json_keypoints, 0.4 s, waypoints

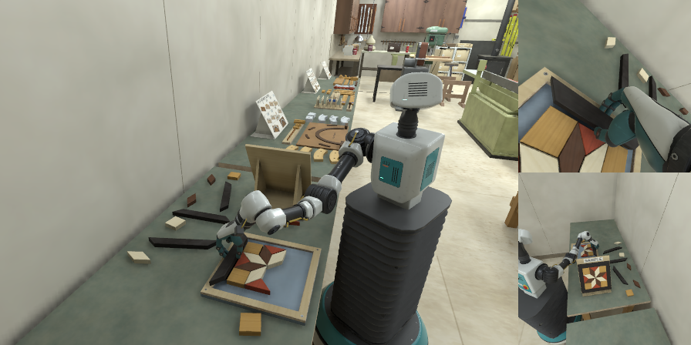R 697 -201 46, -9 8 -99, 52 -85 -11, 30, tips 15 24 124, 24 69 125, 6 69 126, -10 43 56, -22 42 51. Base. Camera 1155 481 745, -58 -69 -43, -77 64 1
{"arm": {"points": [707.6, -210.5, 165.6, 684.2, -180.1, 49.2, 710.0, -222.1, 43.6], "thumb": [15.3, 24.1, 124.3], "index": [23.6, 68.9, 125.2], "middle": [5.7, 68.7, 125.6], "ring": [-9.9, 42.7, 56.2], "little": [-21.8, 41.5, 50.9]}, "base": [0.0, 0.0, 0.000]}

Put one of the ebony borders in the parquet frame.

{"arm": {"points": [713.2, -217.9, 158.9, 687.5, -184.0, 45.4, 705.5, -213.3, 38.0], "thumb": [16.4, 38.3, 121.2], "index": [22.9, 62.2, 123.7], "middle": [5.8, 61.6, 123.5], "ring": [-10.1, 42.2, 56.0], "little": [-21.3, 41.1, 51.2]}, "base": [-0.1, -0.1, 0.000]}
